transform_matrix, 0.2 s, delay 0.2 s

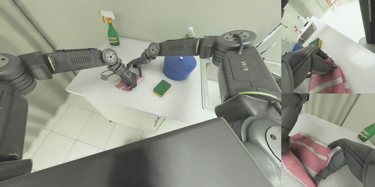R 554 -90 923, -22 26 -94, 70 71 4, 81, tips 14 -13 102, 20 88 105, 6 92 105, -8 34 55, -18 32 49. L 436 -48 932, 1 0 -100, 53 85 0, 0, tips 11 -30 105, 21 -41 105, 3 -41 106, -9 -36 47, -18 -35 42. Camera 119 -19 1386, 50 -13 -86, -26 -97 0
right matrix: -0.677 0.704 -0.216 0.554 0.654 0.709 0.263 -0.090 0.338 0.037 -0.940 0.923; gripper: 0.081; thumb: 0.014 -0.013 0.102; index: 0.020 0.088 0.105; middle: 0.006 0.092 0.105; ring: -0.008 0.034 0.055; little: -0.018 0.032 0.049
left matrix: -0.850 0.526 0.007 0.436 0.526 0.850 0.000 -0.048 -0.006 0.003 -1.000 0.932; gripper: 0.000; thumb: 0.011 -0.030 0.105; index: 0.021 -0.041 0.105; middle: 0.003 -0.041 0.106; ring: -0.009 -0.036 0.047; little: -0.018 -0.035 0.042

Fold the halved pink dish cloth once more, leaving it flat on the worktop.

right matrix: -0.686 0.694 -0.220 0.553 0.644 0.719 0.261 -0.093 0.340 0.037 -0.940 0.921; thumb: 0.011 -0.016 0.100; index: 0.020 0.090 0.105; middle: 0.005 0.097 0.104; little: -0.017 0.032 0.049
left matrix: -0.850 0.526 0.006 0.436 0.526 0.850 -0.002 -0.048 -0.006 0.002 -1.000 0.932; thumb: 0.015 -0.052 0.097; index: 0.017 -0.031 0.101; middle: 0.004 -0.031 0.101
